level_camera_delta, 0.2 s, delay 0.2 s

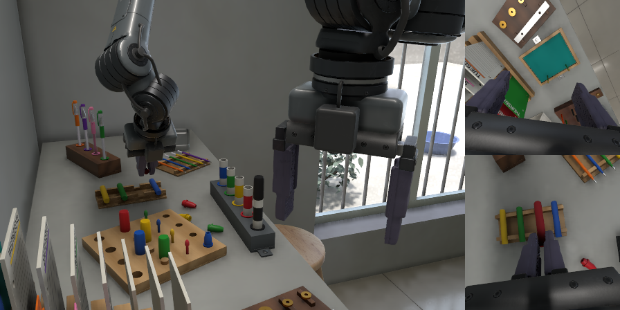R -183 355 897, -22 84 50, 91 0 40, 12. L 102 203 391, 0 100 0, 90 0 -43, 94. Base. Camera 442, 0 34 94, 100 -1 0

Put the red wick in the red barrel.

R547464477469496485496 L500500500500500500500 B500500500
